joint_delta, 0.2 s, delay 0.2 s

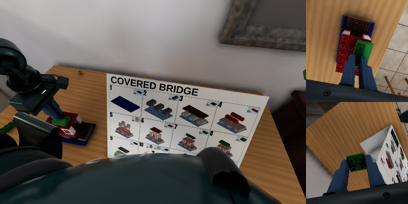R joints 114 45 -90 99 -70 104 -25, 440 -205 332, 1 1 -100, -99 16 -1, 31. L joints 114 116 -111 138 -96 99 -54, 222 415 142, -1 1 -100, -98 -21 1, 8. Torso joints 350. Base. Head 22 50. Camera 100 28 513, 59 24 -77, 37 -93 0

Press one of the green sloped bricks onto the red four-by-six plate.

R500500500500500500500469 L489501502501496489499492 B500500500 E500500
